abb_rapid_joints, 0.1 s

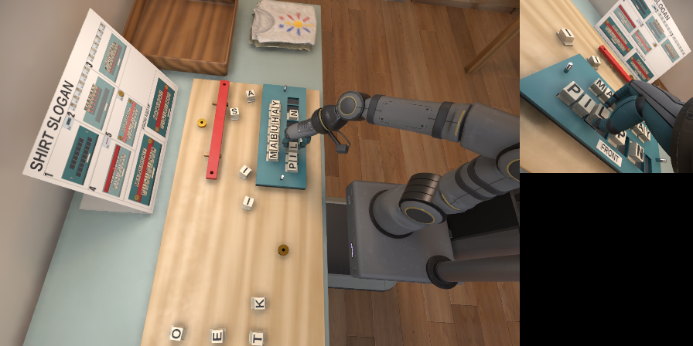R joints 30 -10 -6 132 40 32 -65, 385 -146 55, 0 0 -100, 100 0 0, 11, tips 13 22 104, 13 54 106, 5 37 54. Torso joints 358. Base. Camera 500 223 739, -4 -38 -93, -100 -7 7
MoveAbsJ [29.6,-9.5,-6.1,132.3,39.7,32.0,-65.4], vmax, fine, tool0;
g_MoveTo 11.3;
Set_thumb [12.8,21.7,104.3];
Set_index [12.6,53.8,105.6];
Set_middle [5.4,37.4,53.9];
Set_torso [357.6];
Set_base [0.0,0.0,0.0];

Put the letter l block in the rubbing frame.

MoveAbsJ [29.2,-8.8,-6.4,133.0,41.2,31.0,-67.1], vmax, fine, tool0;
g_MoveTo 0.0;
Set_thumb [13.6,30.0,102.7];
Set_index [13.6,45.9,103.6];
Set_middle [5.4,37.4,53.8];
Set_base [0.0,0.1,0.0];
